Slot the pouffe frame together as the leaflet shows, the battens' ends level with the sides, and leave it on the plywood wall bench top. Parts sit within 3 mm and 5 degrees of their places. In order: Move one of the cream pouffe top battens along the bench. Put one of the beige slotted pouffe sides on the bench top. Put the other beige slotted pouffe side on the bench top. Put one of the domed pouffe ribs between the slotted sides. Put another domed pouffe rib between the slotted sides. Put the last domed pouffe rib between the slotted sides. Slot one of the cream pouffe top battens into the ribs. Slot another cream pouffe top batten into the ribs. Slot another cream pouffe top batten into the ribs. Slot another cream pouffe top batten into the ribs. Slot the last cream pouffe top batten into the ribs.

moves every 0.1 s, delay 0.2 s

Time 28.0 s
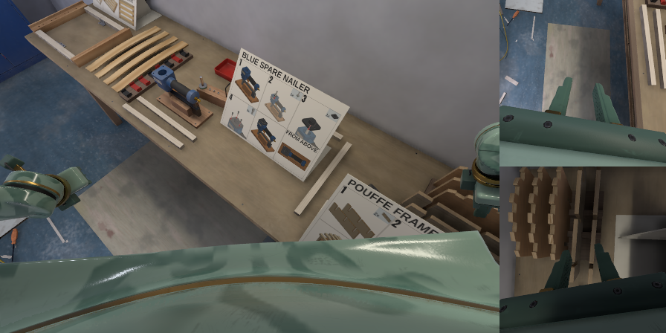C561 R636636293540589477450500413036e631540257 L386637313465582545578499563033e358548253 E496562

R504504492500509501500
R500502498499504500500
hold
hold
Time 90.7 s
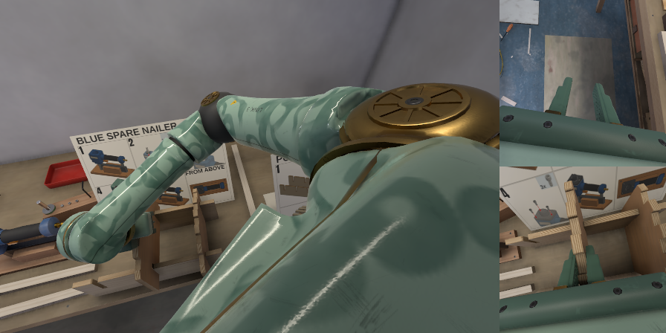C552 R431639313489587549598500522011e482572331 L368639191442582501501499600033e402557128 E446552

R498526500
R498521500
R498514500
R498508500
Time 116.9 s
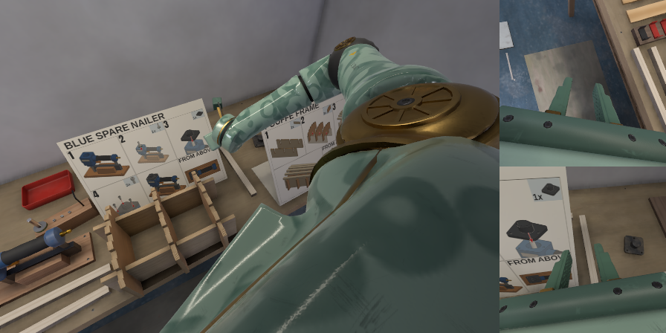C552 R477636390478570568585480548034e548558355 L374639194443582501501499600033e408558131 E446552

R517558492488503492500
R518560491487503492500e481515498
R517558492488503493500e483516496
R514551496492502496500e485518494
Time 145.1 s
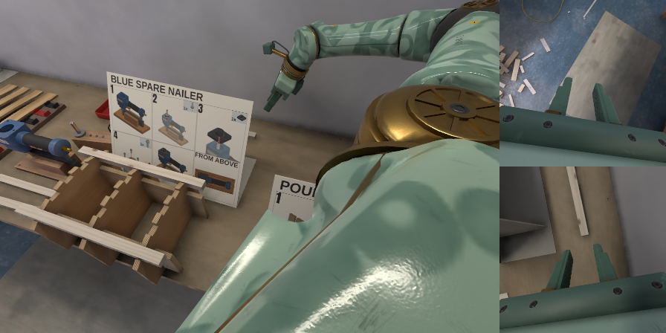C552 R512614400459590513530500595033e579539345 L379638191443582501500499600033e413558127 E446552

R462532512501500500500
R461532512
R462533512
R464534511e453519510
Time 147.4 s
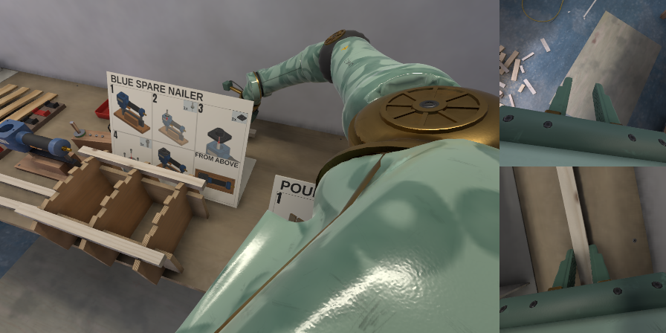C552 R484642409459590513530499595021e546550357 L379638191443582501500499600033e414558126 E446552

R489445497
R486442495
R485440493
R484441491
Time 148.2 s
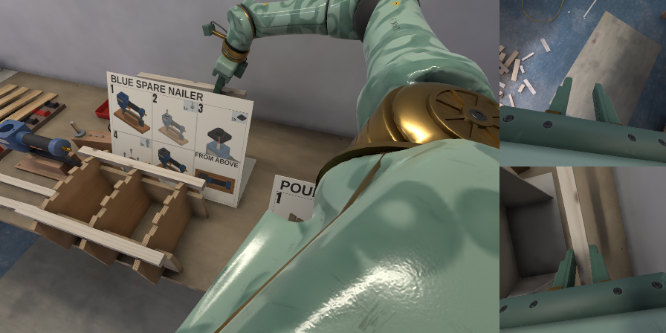C552 R474597404459590513530500595021e555533356 L379638191443582501500499600033e414558126 E446552

R482453465500500500500e501487498
R481461457500501501500e501488498
R481472450
R482490446
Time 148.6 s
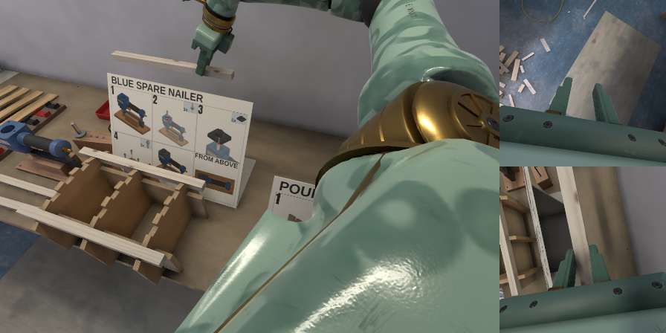C552 R467577391459590514531499595021e555528355 L379639191443582501500499600033e414559127 E446552

R483508444
R485522446
R486528447
R487531448
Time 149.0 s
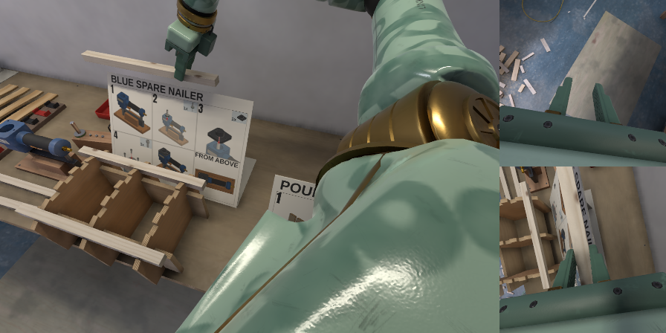C552 R459575369459590514532499595021e553527356 L379638191443582501500499600033e414558127 E446552

R487533448e476501504
R488533449
R488533450
R489533452
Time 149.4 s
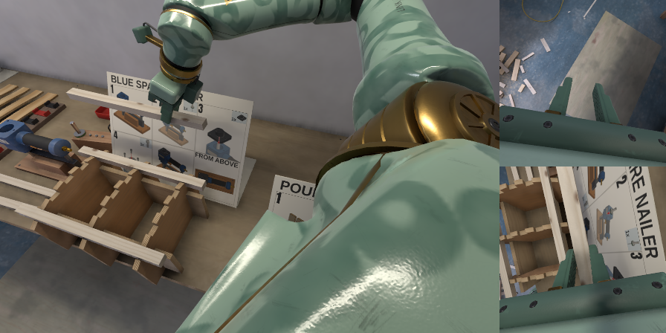C552 R454588347459590514532500595021e544527358 L379638191443582501500499600033e414558126 E446552

R490531456
R493525466
R495519477
R498510488
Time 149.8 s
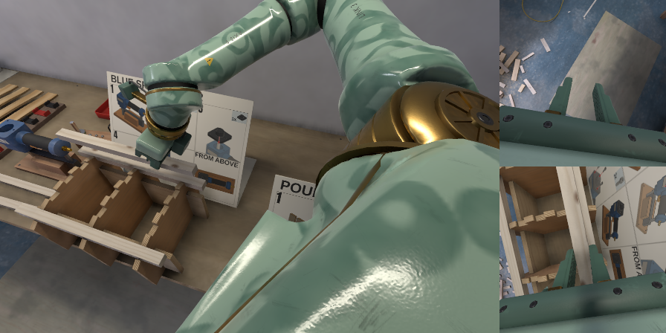C552 R449602328459590513531500595021e529532358 L379638191443582501500499600033e414558126 E446552

hold
hold
hold
hold
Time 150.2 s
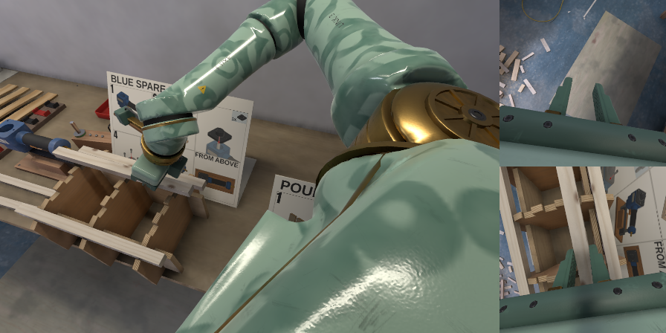C552 R448606324459590513531501595021e526533358 L379638191443582501500499600033e414558126 E446552

R500505501500500500500
R499511501
R499512500
R500510500e496502499
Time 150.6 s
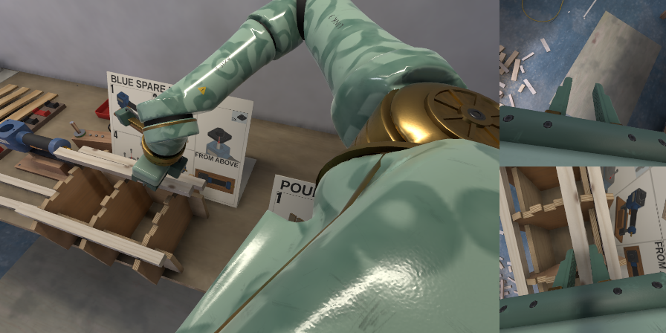C552 R448608324459590513531501595021e525535358 L379638191443582501500499600033e414558126 E446552

R501509500
R501508500
R500507500
R500506500
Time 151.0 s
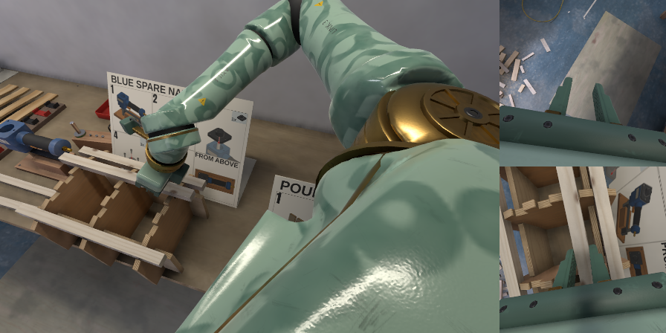C552 R448612324459590513531501595021e524536358 L379638191443582501500499600033e414558127 E446552

hold
hold
R501502500
hold
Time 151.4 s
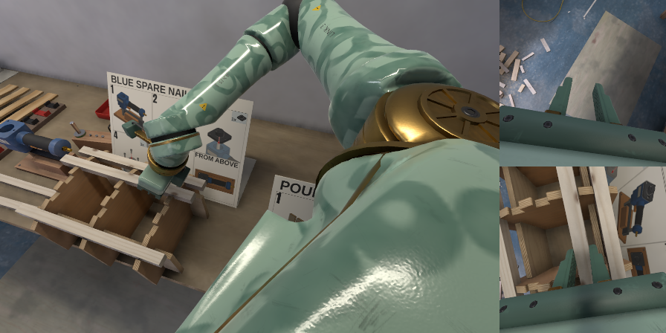C552 R448614324459590513531501595021e524537358 L379638191443582501500499600033e414558127 E446552

hold
R502501500
hold
R502501499
hold
hold
hold
R500499500500500500500
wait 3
R501500500500500500514 L489499504500500498500
R501500500500500500512 L475499509500499495500
R500500500 L463496514500498493500
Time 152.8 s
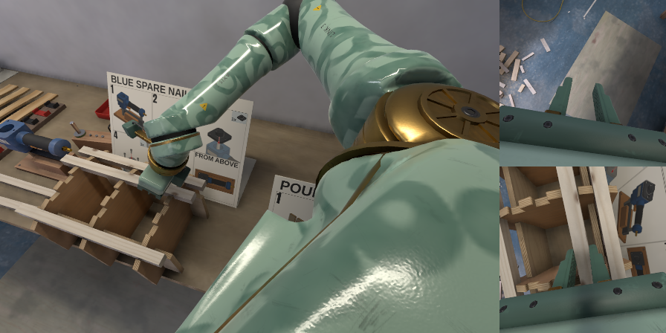C552 R448613324459590513531501595021e524537358 L379638191443582501500499600033e413558127 E446552

R500498500 L456492517500498493500
R501487500 L454487520500496493500
R501473500500500499500 L455483521501494493500
R503460503500498499500 L457478522501490494500
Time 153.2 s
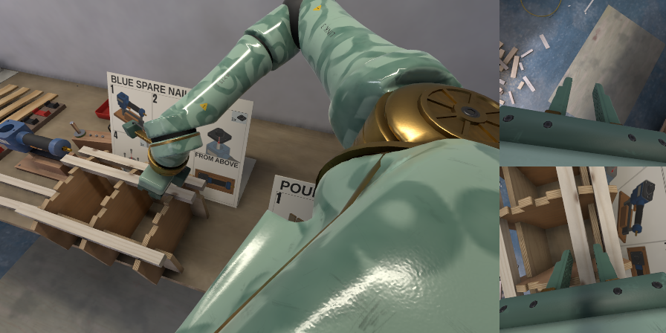C552 R448613324459590513531501595033e525536358 L362636197451587499498499600033e409563134 E446552

R505453508500496499500 L458475523501486495500
R511454517500493500500 L461472525500484497500
R516459525499491500500 L464470525500483499500
R522462531500492501500 L467470525499482502500
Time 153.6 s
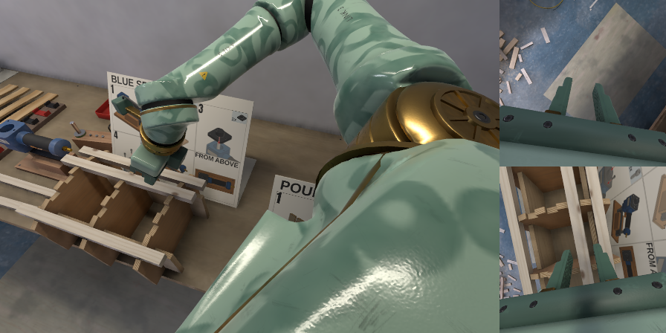C552 R450596327459590512527500596033e534528358 L344627207460591493481499598033e400568150 E446552

R525464533500493502500 L469472523498483505500
R525467533501494503500 L476478518497487506500
R524470531501496503500 L483485512497491506500
R520477524500497503500 L491493506
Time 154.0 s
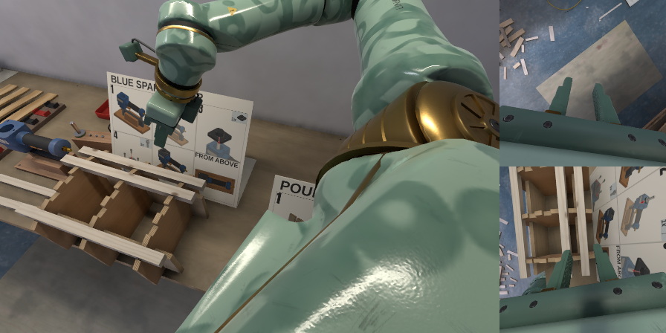C552 R459580339456589507516501599033e555527355 L330616217461590483459500591033e394567169 E446552

R514484516500498502500
R507492508 L499499499
L500499499500500501500
R500499500500500500500
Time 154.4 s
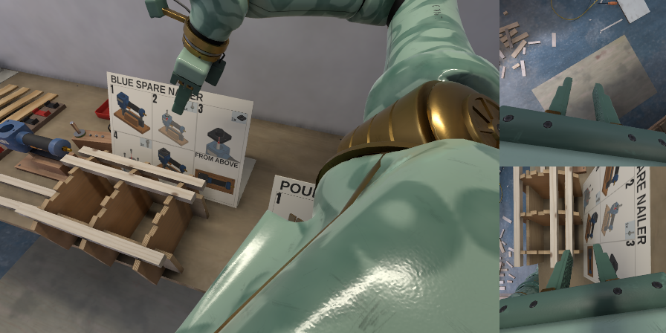C552 R466572348452587506512500599033e564530353 L327613220458588478454500589033e393567173 E446552

L500500500
hold
hold
B502503494
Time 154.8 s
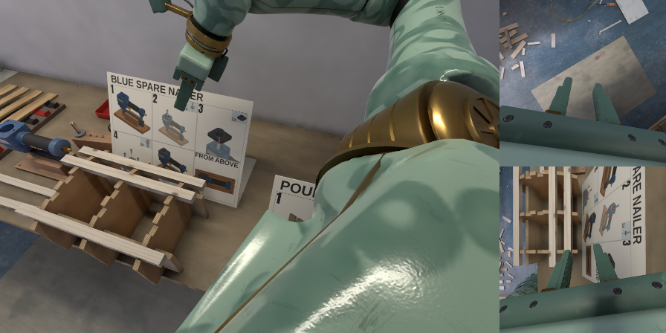C552 R466571349452587506512500599033e564530353 L327613220458588478454500589033e393567173 E446552

B505509483
B508516471
R499500499 B511522460
B515527450
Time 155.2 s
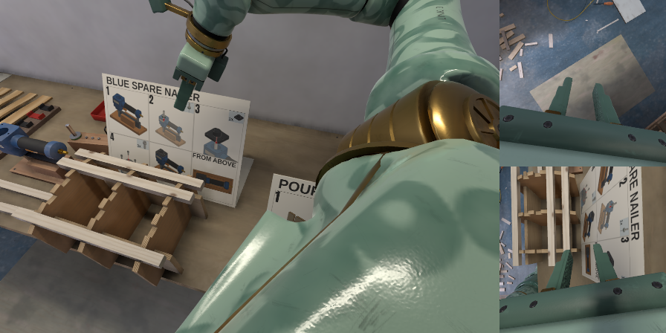C552 R466571349452587506512500599033e564530352 L327613220458588478454500589033e393567173 E445552

B518532440
B520537432
B522540426
B524541423
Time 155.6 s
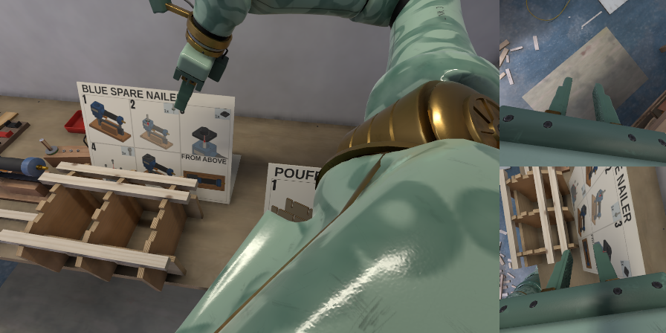C552 R466572349452587506512500599033e564530352 L327613220458588478454500589033e393567173 E446552

B525543419
B526543418
B524542423
B523541427
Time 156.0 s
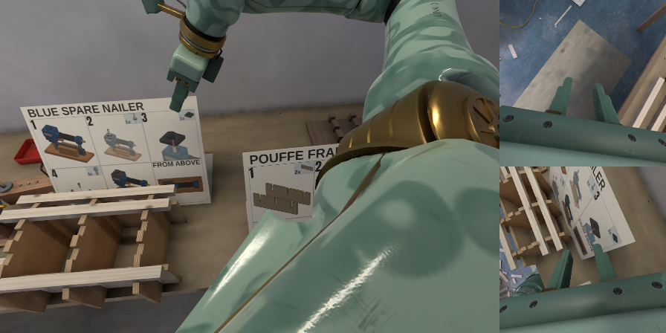C552 R461572346450587505512501599033e551528350 L321610217457587478454500589033e384567169 E445552

B520536433
B517531439
L498502503 B515527448
B512522459
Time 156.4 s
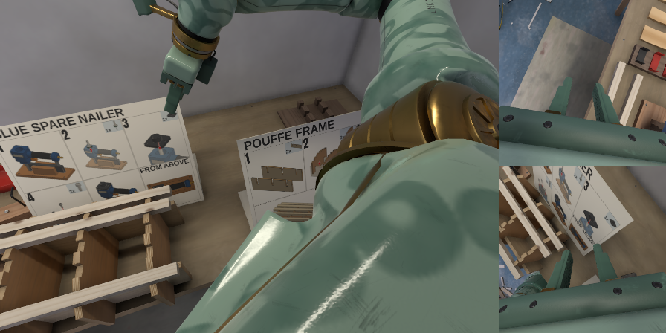C552 R461572346451587506512500599033e552528351 L321612217457588478454500589033e386567170 E446552

B508516471
B504509483
L499501504
hold
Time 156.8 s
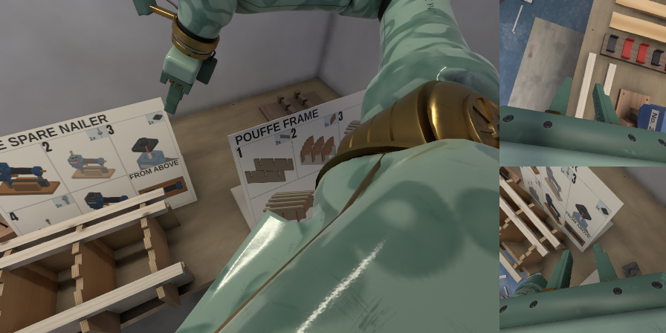C552 R461571346452587506512500599033e553528352 L322613217458588478454500589033e387567171 E446552

L495504500
hold
hold
hold
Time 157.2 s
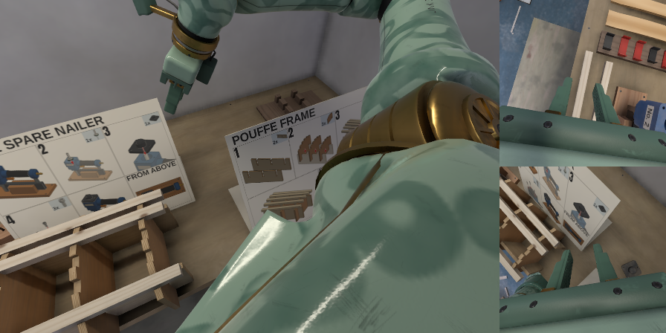C552 R461571346452587506512500599033e553528352 L321613217458588478454500589033e387567171 E446552

R498501499 E505500
L496504500 E524502
R497501499 E554505
E589509
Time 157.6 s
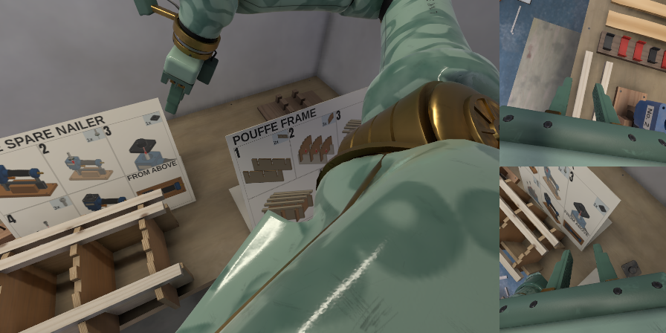C552 R464571346452587507515500599033e556528350 L321612221457588479456500590033e385567174 E447552

E618512
E636514
E641514
E630513
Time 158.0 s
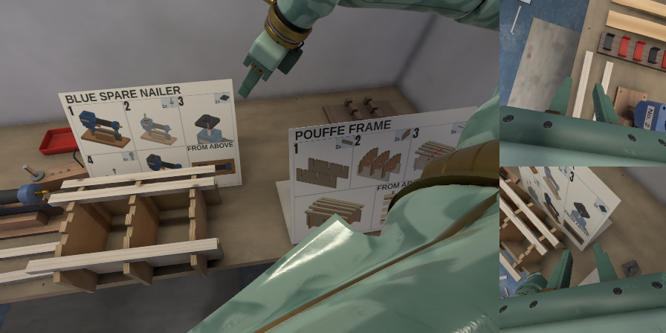C554 R515571352459587526555500584033e600527317 L333612298452588499498500600033e372567228 E472554

E606510
E571507
hold
hold
